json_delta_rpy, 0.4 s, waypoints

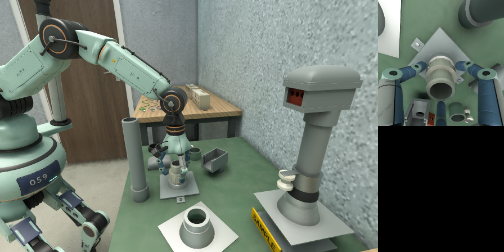R 572 148 55, -1 -1 -100, -73 69 0, 67, tips 0 -41 146, 36 21 146, -36 21 146. Base. Camera 821 -310 418, -38 86 -35, 92 40 -2

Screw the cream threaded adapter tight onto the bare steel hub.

{"arm": {"position": {"x": 0.1, "y": 0.0, "z": 1.0}, "rotation": {"roll": 0.1, "pitch": 0.0, "yaw": 41.9}, "grip": 0.32, "thumb": {"thumb_x": 0.0, "thumb_y": 11.0, "thumb_z": 0.0}, "index": {"index_x": -10.0, "index_y": -6.0, "index_z": 0.0}, "middle": {"middle_x": 10.0, "middle_y": -6.0, "middle_z": 0.0}}}
